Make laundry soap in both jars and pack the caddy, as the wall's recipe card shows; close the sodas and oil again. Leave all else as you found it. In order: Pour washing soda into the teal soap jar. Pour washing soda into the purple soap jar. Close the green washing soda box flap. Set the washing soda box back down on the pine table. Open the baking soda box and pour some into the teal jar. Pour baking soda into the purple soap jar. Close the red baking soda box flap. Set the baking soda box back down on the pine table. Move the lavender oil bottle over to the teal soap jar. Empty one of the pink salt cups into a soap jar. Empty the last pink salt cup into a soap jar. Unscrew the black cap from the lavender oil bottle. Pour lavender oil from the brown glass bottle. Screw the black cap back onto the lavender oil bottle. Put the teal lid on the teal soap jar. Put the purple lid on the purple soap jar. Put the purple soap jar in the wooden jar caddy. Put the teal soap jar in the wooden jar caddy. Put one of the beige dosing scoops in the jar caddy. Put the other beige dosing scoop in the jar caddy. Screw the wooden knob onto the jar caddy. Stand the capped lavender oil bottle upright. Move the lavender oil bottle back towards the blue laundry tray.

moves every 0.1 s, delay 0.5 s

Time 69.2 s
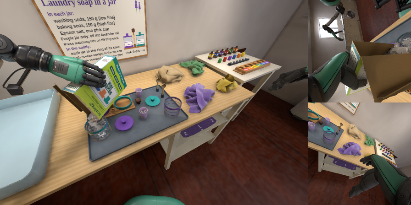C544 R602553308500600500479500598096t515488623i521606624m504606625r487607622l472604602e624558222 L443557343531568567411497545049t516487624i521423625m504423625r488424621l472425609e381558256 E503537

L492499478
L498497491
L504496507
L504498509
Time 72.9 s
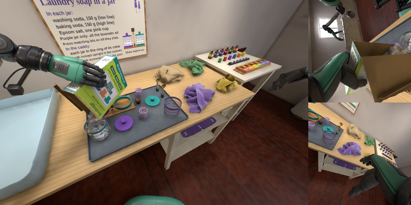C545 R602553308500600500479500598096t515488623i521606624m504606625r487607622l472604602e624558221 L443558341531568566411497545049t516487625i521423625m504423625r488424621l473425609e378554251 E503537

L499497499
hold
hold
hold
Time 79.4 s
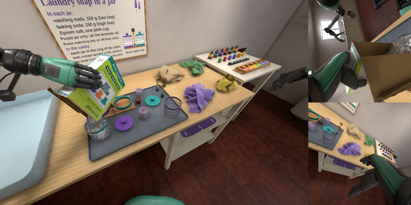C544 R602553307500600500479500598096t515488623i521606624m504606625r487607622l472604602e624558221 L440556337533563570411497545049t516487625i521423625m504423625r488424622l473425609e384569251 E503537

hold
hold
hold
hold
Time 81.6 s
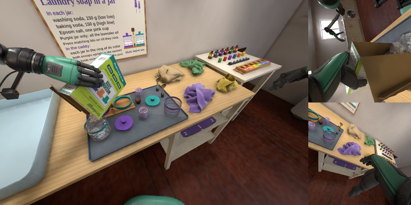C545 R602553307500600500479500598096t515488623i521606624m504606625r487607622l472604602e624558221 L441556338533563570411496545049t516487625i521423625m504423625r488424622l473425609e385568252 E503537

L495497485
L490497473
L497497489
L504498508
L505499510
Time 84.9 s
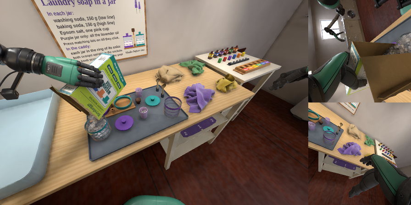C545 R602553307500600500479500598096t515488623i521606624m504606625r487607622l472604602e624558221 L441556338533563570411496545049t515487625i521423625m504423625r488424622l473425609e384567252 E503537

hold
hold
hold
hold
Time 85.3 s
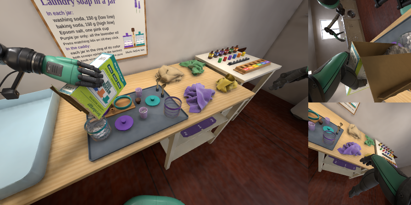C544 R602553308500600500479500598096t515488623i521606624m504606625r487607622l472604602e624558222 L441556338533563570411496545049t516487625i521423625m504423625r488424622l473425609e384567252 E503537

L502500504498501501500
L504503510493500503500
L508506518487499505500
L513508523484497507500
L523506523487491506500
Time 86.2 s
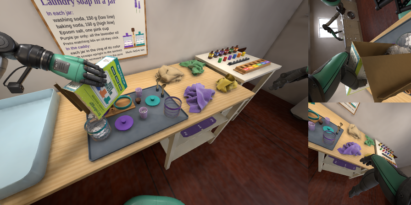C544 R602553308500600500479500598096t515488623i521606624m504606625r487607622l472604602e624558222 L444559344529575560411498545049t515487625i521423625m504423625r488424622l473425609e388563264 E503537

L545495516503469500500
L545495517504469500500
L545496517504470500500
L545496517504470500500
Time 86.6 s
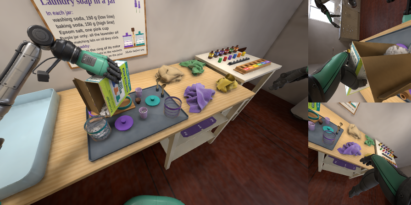C545 R602553307500600500479500598096t515488623i521606624m504606625r487607622l472604602e624558221 L457562353508583555402497519049t515487624i521423625m504423625r487424622l473425609e395562274 E503537

L545495518504469500500
L544495518504470500500
L540495516503472500500
L530495511503479500500
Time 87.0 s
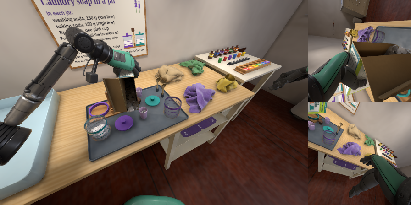C545 R602553307500600500479500598096t515488623i521606624m504606625r487607622l472604602e624558221 L475562361481582554404496472049t515487624i521423625m504423625r487424622l473425609e408562285 E503537

L520496507503486501500
L509497503
L503497500501498500500
hold
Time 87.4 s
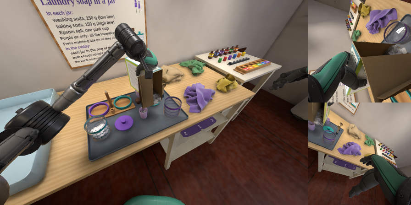C545 R602553307500600500479500598096t515488623i521606624m504606625r487607622l472604602e624558221 L492561369459581543426497433049t515487624i521423625m504423625r487424622l473425609e432558296 E503537

hold
hold
hold
L500498499500501501500
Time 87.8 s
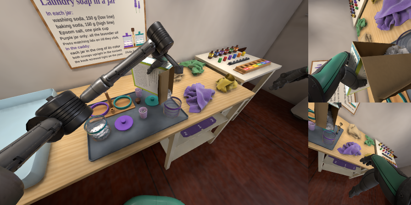C545 R602553307500600500479500598096t515488623i521606624m504606625r487607622l472604602e624558221 L499560371451580536439499421049t515487624i521423625m504423625r487424622l473425609e440556298 E503537

hold
hold
L505497497501499502500
L510497495502498505500
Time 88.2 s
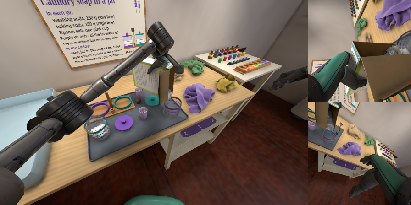C545 R602553307500600500479500598096t515488623i521606624m504606625r487607622l472604602e624558221 L500560371452580536439499421049t515487624i521423625m504423625r487424622l473425609e440556298 E503537

L516494492504498509500
L518491490507499512500
L519490489508500513500
L517489489508500513500
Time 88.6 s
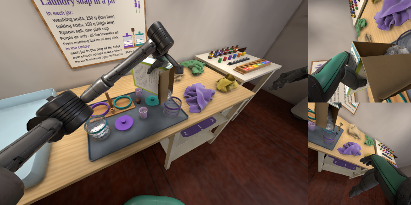C545 R602553307500600500479500598096t515488623i521606624m504606625r487607622l472604602e624558221 L500560371451580536439498421049t515487624i521423625m504423625r487424622l473425609e441555298 E503537

L513490490507500511500
L509493493505500508500
L504496496
hold
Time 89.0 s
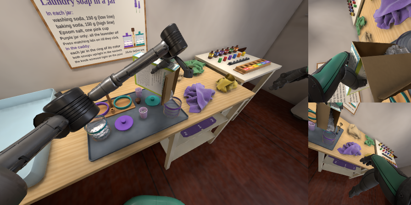C545 R602553307500600500479500598096t515488623i521606624m504606625r487607622l472604602e624558221 L506558368440570540441496419049t515487625i521423625m504423625r487424622l473425609e448552299 E503537

L500498499501500501500
hold
L500498499
hold
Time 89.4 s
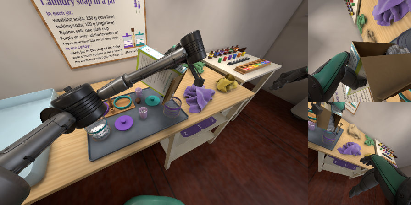C544 R602553307500600500479500598096t515488623i521606624m504606625r487607622l472604602e624558221 L511555365432558545442495419049t515487625i521423625m504423625r487424622l473425609e453550299 E503537

hold
hold
hold
hold
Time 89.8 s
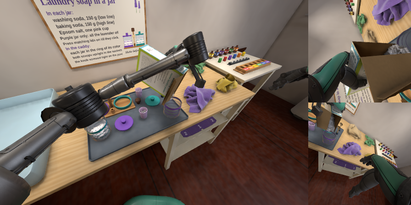C545 R602553307500600500479500598096t515488623i521606624m504606625r487607622l472604602e624558221 L511555365432557545442495419049t515487625i521423625m504423625r487424622l473425609e453550299 E503537

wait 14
L497498500
L490498505
L490498505
L510498492
L522498485
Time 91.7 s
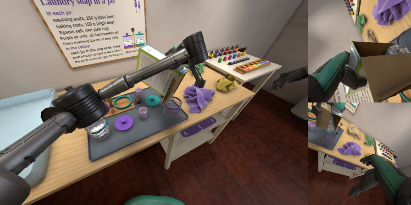C545 R602553307500600500479500598096t515488623i521606624m504606625r487607622l472604602e624558221 L511555365432557545442495419049t515487625i521423625m504423625r487424622l473425609e453550299 E503537

L502497498
L482498510
L498499499
L516499487
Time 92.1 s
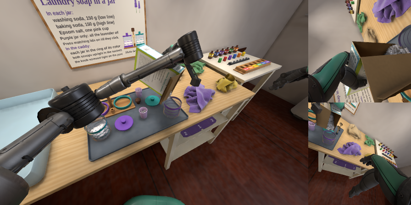C545 R602553307500600500479500598096t515488623i521606624m504606625r487607622l472604602e624558221 L510555365432557545442495419049t515487624i521423625m504423625r487424622l473425609e453550299 E503537

L501497498
L484497509i499517496m501508498l499501500
L500498499
L519499486
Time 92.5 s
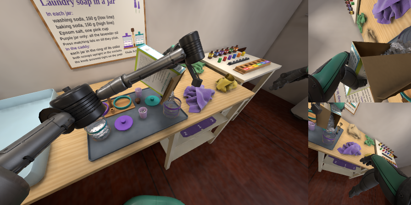C545 R602553307500600500480500598096t515488623i521606624m504606625r487607622l472604602e624558221 L510555365432557545442495419049t515487625i521423625m504423625r488424622l473425609e453551299 E503537

L510498492
L493498503
L490498505
hold
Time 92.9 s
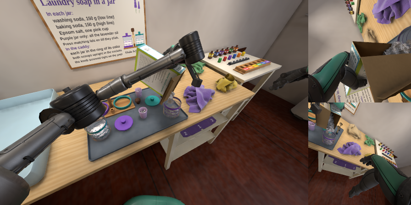C545 R602553307500600500480500598096t515488623i521606624m504606625r487607622l472604602e624558221 L510555365432557545442495419049t515487625i521423625m505423625r488424622l472425609e452551299 E503537

L499498499
hold
hold
hold
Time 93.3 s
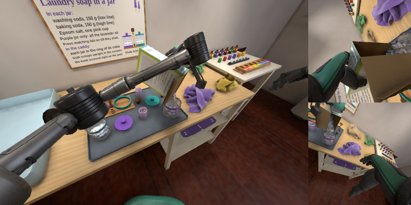C544 R602553307500600500480500598096t515488623i521606624m504606625r487607622l472604602e624558222 L510555364432557545442495419049t516487625i521423625m505423625r488424622l472425609e453551299 E503537

Lm500508498l501501500
L499499498
hold
hold
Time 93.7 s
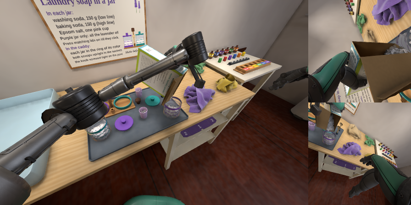C544 R602553307500600500479500598096t515488623i521606624m504606625r487607622l472604602e624558222 L510555364432557545442495419049t516487625i521423625m505423625r488424622l472425609e452551299 E503537

hold
L499499503500500498500
L498500506499500496500
L498500505
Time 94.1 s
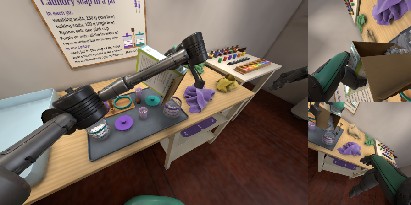C545 R602553307500600500479500598096t515488623i521606624m504606625r487607622l472604602e624558221 L510555364432557545442495419049t516487625i521423625m505423625r488424622l473425609e452551299 E503537

L499498502500500500500
hold
hold
L499498499
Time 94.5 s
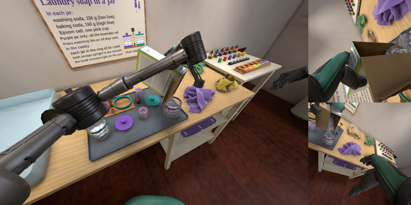C544 R602553307500600500479500598096t515488623i521606624m504606625r487607622l472604602e624558221 L510555365434560545442496419049t516487625i521423625m505423625r488424622l473425609e452552299 E503537

L492498504
L488499506
L505499495
L523498484
L515497489
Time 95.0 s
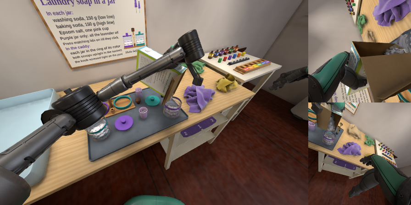C544 R602553307500600500479500598096t515488623i521606624m504606625r487607622l472604602e624558221 L509555366434561544442496419049t516487625i521423625m505423625r488424622l473425609e451552299 E503537

L496497502
L488499506
hold
hold
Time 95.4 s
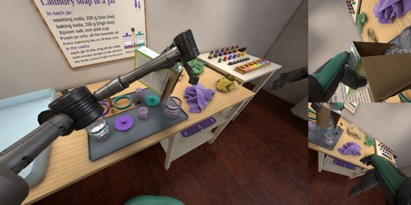C545 R602552307500600500479500598096t515488623i521606624m504606625r487607622l472604602e624558221 L510556366434561544442496419049t515487625i521423625m505423625r488424622l473425609e454552298 E503537

hold
L501497498
L500498498
hold
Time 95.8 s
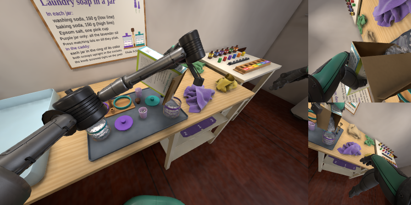C545 R602553307500600500479500598096t515488623i521606624m504606625r487607622l472604602e624558221 L509556366434561544442496419049t515487625i521423625m505423625r488424622l473425609e452552299 E503537

hold
hold
L500498498
hold
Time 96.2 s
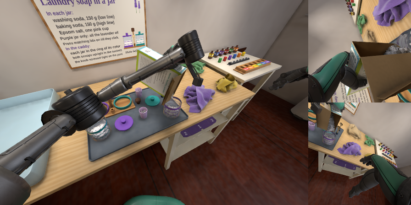C544 R602553307500600500479500598096t515488623i521606624m504606625r487607622l472604602e624558221 L509555366434561544442496419049t515487625i521423625m505423625r488424622l473425609e451552299 E503537

hold
hold
L495498503
L486498509
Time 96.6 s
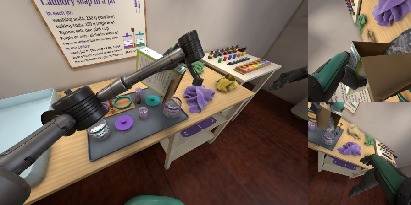C545 R602553307500600500479500598096t515488623i521606624m504606625r487607622l472604602e624558221 L509556365434561544442496419049t515487625i521423625m505423625r488424622l473425609e451552299 E503537

L494498503
L520498486
L521498486
L492498505
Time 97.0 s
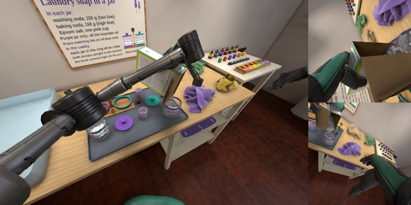C545 R602553307500600500479500598096t515488623i521606624m504606625r487607622l472604602e624558221 L509556365434561544442496419049t516487625i521423625m505423625r488424622l473425609e451552299 E503537

L482499510
L508499493
L522498485
L506497495
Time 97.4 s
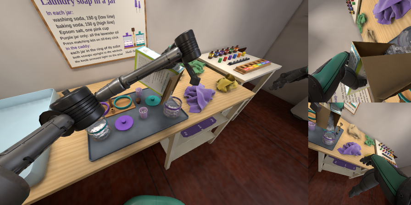C545 R602552307500600500479500598096t515488623i521606624m504606625r487607622l472604602e624558221 L512556364434561545441496419049t515487625i521423625m505423625r488424622l473425609e454552298 E503537

L490498505
L490499506
hold
L500498499
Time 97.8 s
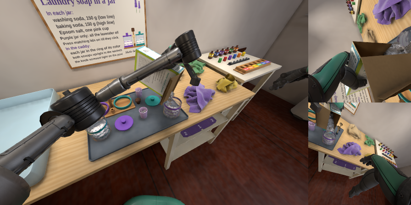C545 R602552307501600500479500598096t515488623i521606624m504606625r487607622l472604602e625558221 L512556364434561544441496419049t515487625i521423625m505423625r488424622l473425609e455552298 E503537

hold
hold
hold
hold
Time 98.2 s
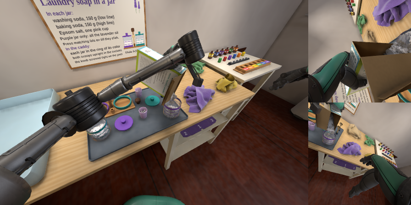C545 R602553307500600500479500598096t515488623i521606624m504606625r487607622l472604602e624558221 L509556365434561544442496419049t515487625i521423625m505423625r488424622l473425609e452553299 E503537

hold
hold
hold
hold
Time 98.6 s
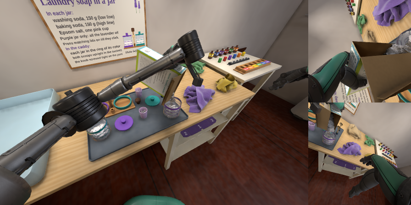C544 R602553307500600500479500598096t515488623i521606624m504606625r487607622l472604602e624558222 L509555365434561544442496419049t515487625i521423625m505423625r488424622l473425609e451553299 E503537

hold
hold
L499498500
L491498505
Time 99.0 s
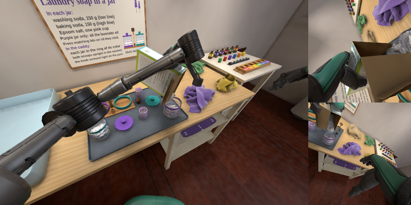C545 R602553307500600500479500598096t515488623i521606624m504606625r487607622l472604602e624558221 L509555365434561544442496419049t515487625i521423625m505423625r488424622l473425609e452553299 E503537

L487499507
L505499496
L525498483
L517497489
